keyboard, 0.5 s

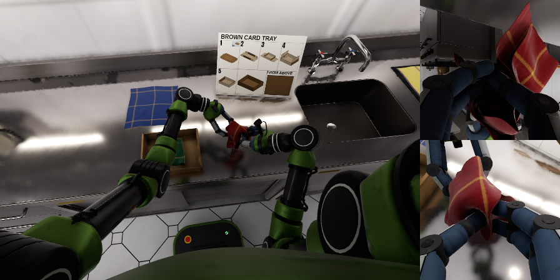R 142 631 375, -33 67 67, 82 -14 55, 1, tips 0 -11 145, 12 7 146, -12 6 146. L 84 682 409, 61 46 -64, 75 -8 66, 0, tips 0 6 146, 12 -5 147, -12 -7 147. Base. Camera 813, 0 88 48, 100 0 0

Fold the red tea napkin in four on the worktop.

R> x1 L> thumb 0 -10 -6 index 0 8 -4 middle 0 7 -4
